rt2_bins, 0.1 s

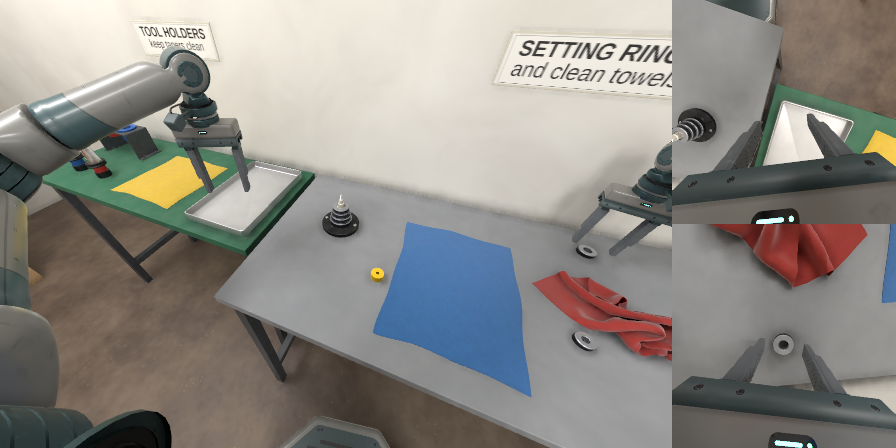R 702 -609 864, 0 0 -100, 44 90 0, 70. L 596 390 999, 0 0 -100, -24 97 0, 85. Base. Camera 137 15 1350, 72 14 -68, 18 -98 0

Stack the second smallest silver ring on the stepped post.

0 128 128 124 128 128 128 115 128 128 128 128 128 128 86 128 128 128
